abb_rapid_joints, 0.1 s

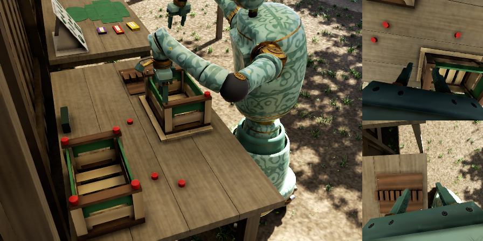R joints 148 68 -110 127 -128 134 -110, 411 -345 230, 12 -24 -96, -90 -43 -1, 66. L joints 115 55 -82 99 150 -135 106, 514 303 207, -1 -1 -100, 17 -99 1, 50. Torso joints 218. Base. Camera 554 1379 869, -8 -81 -59, -100 10 0
T_ROB_R: MoveAbsJ [147.8,68.4,-109.6,127.4,-127.9,133.9,-110.0], vmax, fine, tool0;
T_ROB_R: g_MoveTo 65.8;
T_ROB_L: MoveAbsJ [114.8,55.3,-81.7,99.1,150.0,-134.5,105.6], vmax, fine, tool0;
T_ROB_L: g_MoveTo 49.7;
Set_torso [218.4];
Set_base [0.0,0.0,0.0];

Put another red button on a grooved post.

T_ROB_R: MoveAbsJ [147.7,68.3,-109.6,127.4,-128.0,133.9,-110.0], vmax, fine, tool0;
T_ROB_L: MoveAbsJ [110.6,58.7,-79.4,94.5,145.9,-135.4,98.3], vmax, fine, tool0;
Set_base [-0.2,0.2,0.0];
